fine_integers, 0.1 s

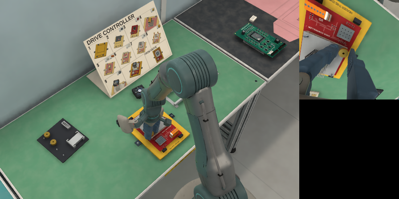R 444 -53 50, -1 10 -100, -24 97 10, 31. Base. Camera -120 407 1273, 46 -38 -80, -63 -78 1
44425,-5303,4980,-3732,31142,1540,3075,0,0,0

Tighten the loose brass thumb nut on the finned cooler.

44409,-5337,4972,-3844,31156,1576,3075,1,-4,0
